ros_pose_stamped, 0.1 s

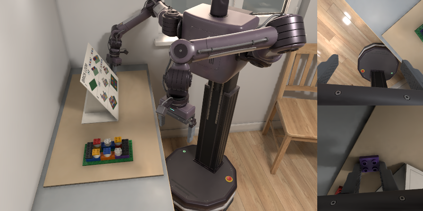R 110 -690 824, 24 -2 -97, 11 99 0, 31. L 509 142 1113, 0 0 -100, 0 -100 0, 110. Base. Camera 1034 518 1730, -59 -51 -62, -66 75 0
right_pose: {position: {x: 0.1096, y: -0.6899, z: 0.8240}, orientation: {x: 0.057, y: 0.991, z: -0.005, w: 0.122}}
right_gripper: {position: 0.0309}
left_pose: {position: {x: 0.5088, y: 0.1420, z: 1.1132}, orientation: {x: -1.000, y: 0.000, z: 0.001, w: 0.001}}
left_gripper: {position: 0.1100}
base: {forward: 0.0000, left: 0.0000, turn_left: 0.000}

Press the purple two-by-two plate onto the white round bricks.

right_pose: {position: {x: 0.1098, y: -0.6899, z: 0.8315}, orientation: {x: 0.056, y: 0.991, z: -0.006, w: 0.122}}
right_gripper: {position: 0.0000}
left_pose: {position: {x: 0.5087, y: 0.1422, z: 1.1132}, orientation: {x: -1.000, y: 0.000, z: 0.001, w: 0.001}}
base: {forward: 0.0000, left: 0.0001, turn_left: 0.000}
